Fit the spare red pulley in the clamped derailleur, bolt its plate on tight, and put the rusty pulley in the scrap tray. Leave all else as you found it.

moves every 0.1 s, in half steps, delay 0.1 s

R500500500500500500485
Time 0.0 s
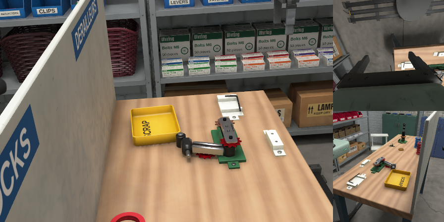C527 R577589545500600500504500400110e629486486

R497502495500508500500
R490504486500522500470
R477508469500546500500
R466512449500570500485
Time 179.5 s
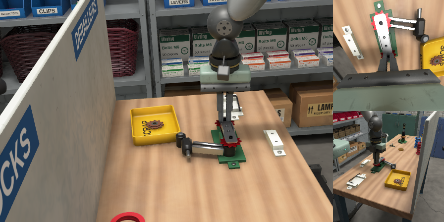C527 R526621472500600500407500536007e591500460

R500500500500606500500
R500500500500608500500
R500500500500608500500
R500500500500600500500
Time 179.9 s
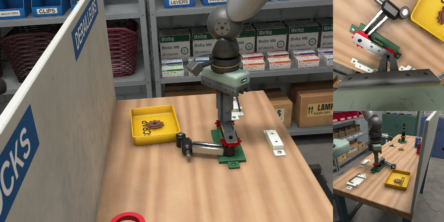C527 R526621472500600500454500589007e590501452

R500500500500564500500
hold
hold
hold
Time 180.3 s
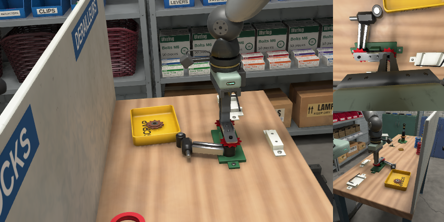C527 R526621472500600500490500599007e590502450

R500500500500500500510
R500500500500500500507
hold
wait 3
R500492500
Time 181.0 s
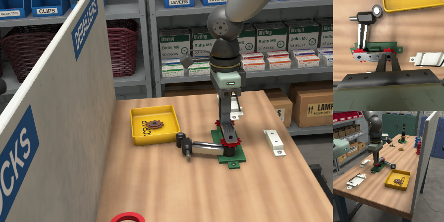C527 R526621472500600500490500599014e590502450

R500478500
R502470501499488498500
R503470503498466499500
R503480505493440498500
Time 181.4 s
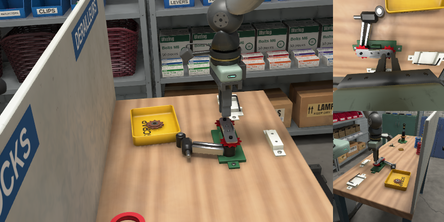C527 R526616472500600499478501598014e593499451

R509490510491418496500
R512498513490406494500
R513500519492400492500
R517500524493400489500
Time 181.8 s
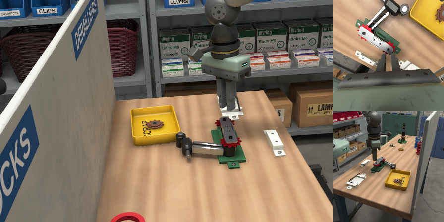C527 R529614476509599495416510553014e592499460

R520500528495400489500
R521500534497400488500e496502530
R523500539499400488500
R521500542501400489500
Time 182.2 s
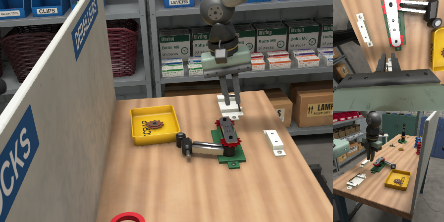C527 R534614484519598504404519480014e591499466

R521500542503400489500
R520500542506400490500
R518498543508400492500
R518498543511402493500
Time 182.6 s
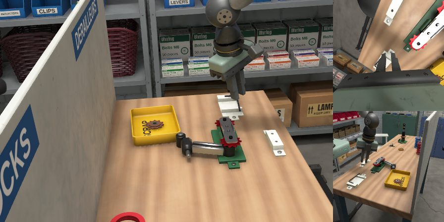C527 R538614492516596520439526425014e595497468

R516500543511402495500
R513498542512400497500
R512498538512400499500
R511500534513402501500
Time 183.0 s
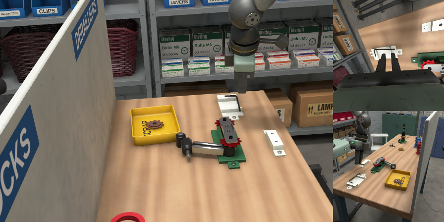C527 R541614501497594535508535407014e603492469

R508500531511400503500
R505502526510400506500
R503508520508402508500
R501520512506408509500
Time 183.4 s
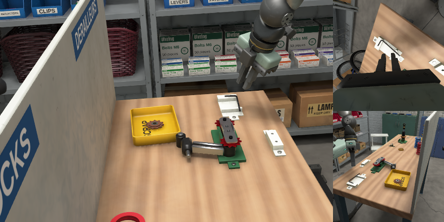C527 R543616507464590526572544447014e611488473

R501532504504418509500
R500540500504426507500
R498532499502440508500
R501524502500458506500
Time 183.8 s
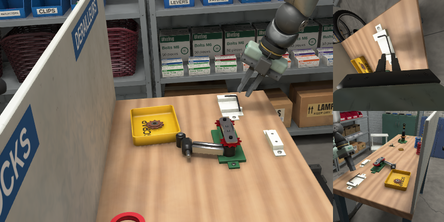C527 R543623507452587507586549486014e604492474

R501514502501478504500
R500506500501492502500
hold
R500500500
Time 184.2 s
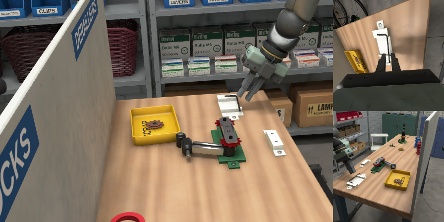C527 R543624507450586502586550496014e602493476

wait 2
R496508501
R492516500
R488520501
R488518501
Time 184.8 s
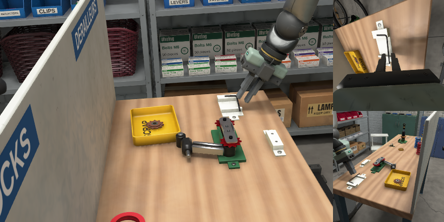C527 R542627508450587502586550495014e598496476

R490518501
R492516500
hold
R498502501
